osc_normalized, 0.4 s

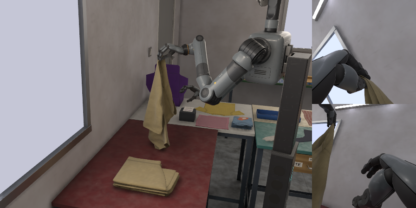R 592 -203 275, 42 81 -42, 54 15 83, 59, tips 17 9 123, 27 85 124, 6 85 125, -16 85 121. L 617 136 588, 61 37 -70, -50 -50 -70, 0, tips 14 -40 124, 24 -52 125, 6 -52 125, -13 -47 120. Base. Camera -267 1720 911, 47 -82 -32, -86 -50 3

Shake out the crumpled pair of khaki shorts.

[-0.100, 0.120, -0.010, 0.172, 0.096, -0.133, -0.15, -0.001, 0.013, 0.000, -0.002, -0.013, 0.000, 0.000, -0.014, 0.000, 0.002, -0.013, 0.000, -0.004, -0.007, -0.005, 0.020, -0.016, 0.050, 1.00, 0.000, 0.000, 0.000, 0.000, 0.000, 0.000, 0.000, 0.000, 0.000, 0.000, 0.000, 0.000, 0.000, 0.000, 0.000]
